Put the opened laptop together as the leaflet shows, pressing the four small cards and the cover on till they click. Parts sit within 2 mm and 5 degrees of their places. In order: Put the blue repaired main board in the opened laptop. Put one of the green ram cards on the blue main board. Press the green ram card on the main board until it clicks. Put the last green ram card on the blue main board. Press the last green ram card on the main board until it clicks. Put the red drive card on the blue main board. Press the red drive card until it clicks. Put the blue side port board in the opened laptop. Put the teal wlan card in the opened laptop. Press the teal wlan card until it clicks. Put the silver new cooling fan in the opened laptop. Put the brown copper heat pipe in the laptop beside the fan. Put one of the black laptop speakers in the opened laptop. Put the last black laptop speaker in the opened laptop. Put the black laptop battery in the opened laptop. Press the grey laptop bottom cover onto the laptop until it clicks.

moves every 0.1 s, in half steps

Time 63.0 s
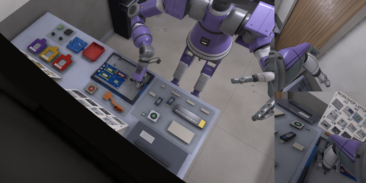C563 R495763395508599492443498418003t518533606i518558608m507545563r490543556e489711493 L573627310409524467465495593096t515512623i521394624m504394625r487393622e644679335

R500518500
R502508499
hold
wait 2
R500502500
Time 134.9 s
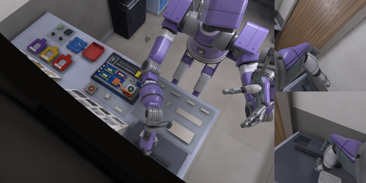C563 R510756293522596483443498418016t517524606i518566607m506543574r490540566e509723398 L573646309409525467464495593096t515512623i521394624m504394625r487393622e626702327

R499534467503502512500t500501500i500499500m500501500r500500499e526462469
R497526488t500504500i500498500m500500499r500500499e508488491
R498518499t500500501i499504501m500500501r500500501e498504501
hold
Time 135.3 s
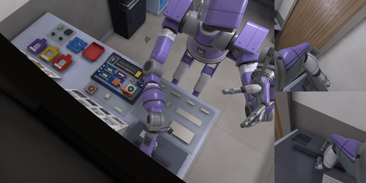C563 R509761290518597483443497418013t517527606i517566607m506543574r490540565e512718394 L573646310409525467465495593096t515512623i521394624m504394625r487393622e626702327

hold
hold
hold
R500504500
R500510500
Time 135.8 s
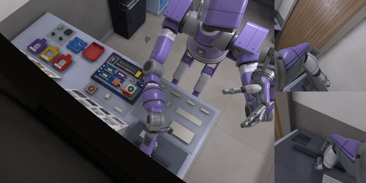C563 R509761290518597483443496418014t517527606i517568607m506543574r490540566e512718394 L573646310409525467465495593096t515512623i521394624m504394625r487393622e626702327

R501516502e496498501
R501520502501500502500e496494499
R498516501e499496498
R500512500e499498498
